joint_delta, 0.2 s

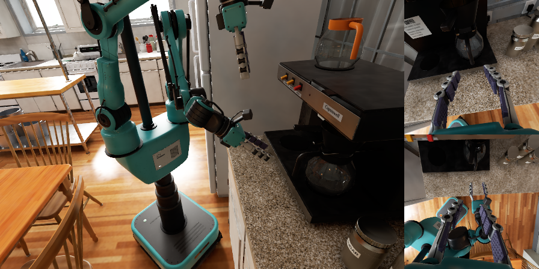R joints -22 14 71 2 78 -9, 538 29 483, 18 10 -98, 50 -86 0, 44. L joints -32 30 130 -52 80 82, 619 40 224, 57 56 -61, 70 -71 0, 60. Torso joints 248. Camera 864 -482 643, -61 60 -52, 73 68 -7

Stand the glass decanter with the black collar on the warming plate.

done
